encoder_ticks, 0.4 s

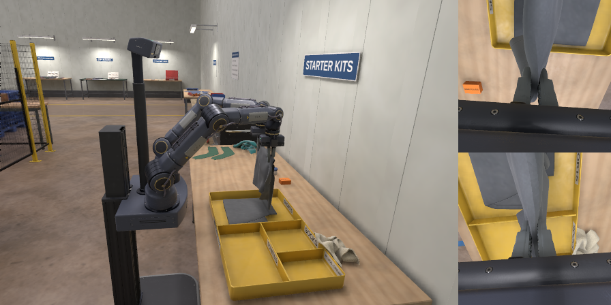R joints -16 45 8 54 -24 90 -66, 579 -104 1151, 0 0 -100, 100 -1 0, 8. L joints -16 46 9 53 -25 90 -66, 579 85 1151, 0 0 -100, -100 1 0, 8. Torso joints 581. Base. Camera 169 -1360 1594, 16 94 -30, 99 -16 2
1870,2558,2135,2661,1773,3066,1294,8,1862,2570,2147,2650,1767,3071,1302,8,581,0,0,2048

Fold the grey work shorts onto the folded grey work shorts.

1870,2557,2134,2661,1772,3067,1292,5,1861,2571,2147,2649,1765,3073,1303,6,581,0,-3,2050
